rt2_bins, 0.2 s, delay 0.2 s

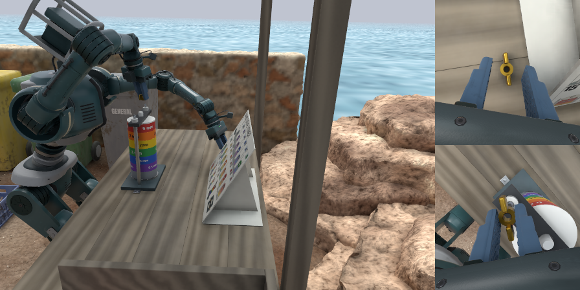R 296 69 320, 13 22 -97, 87 -49 1, 18. L 625 164 69, 46 -18 -87, -35 -94 1, 35. Base. Camera 645 -1167 613, -4 93 -37, 100 5 2

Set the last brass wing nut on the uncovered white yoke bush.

0 128 128 122 128 128 128 254 128 126 112 128 128 124 174 128 128 128
